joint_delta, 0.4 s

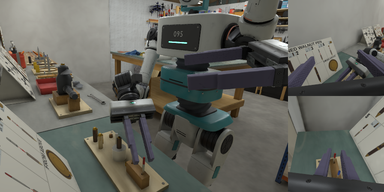R joints 28 -11 -40 89 35 -66 154, 472 224 97, 26 79 -56, 95 -32 0, 27. L joints 148 14 128 126 85 99 -150, 420 300 329, 67 -72 -18, -71 -69 14, 128. Torso joints 379. Base. Camera 702 522 385, -57 -76 -32, -80 59 4

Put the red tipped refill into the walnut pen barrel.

R500496498488498509496500 B500500500
